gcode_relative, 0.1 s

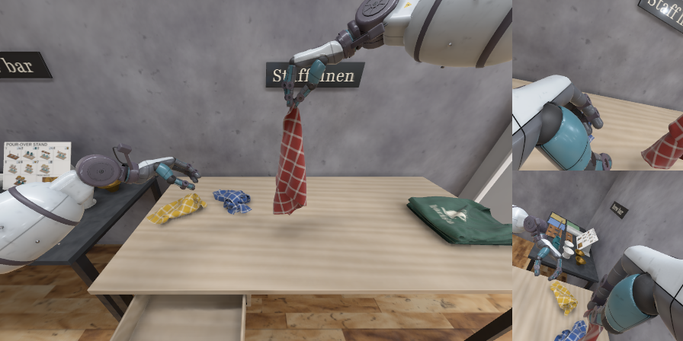R 764 -115 1411, 10 27 -96, 32 90 29, 0, tips 21 51 153, 30 64 155, 4 61 153. L 724 227 1148, 2 -82 -57, -100 -3 1, 41, tips 21 -27 153, 30 -89 154, 6 -88 154. Base. Head 0 29. Camera 205 -1 1474, 88 0 -48, 0 -100 0

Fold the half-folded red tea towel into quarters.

T1 G91 G1 X-2.5 Y2.3 Z0.0 A-0.4 B-0.1 C3.0 S0.0
